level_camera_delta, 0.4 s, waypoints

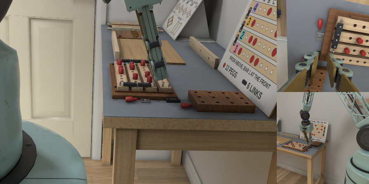R 65 243 923, 32 94 9, -14 -5 99, 24. Camera 327, 2 32 95, 100 -6 0

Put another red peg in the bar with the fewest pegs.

R530500472507492453500
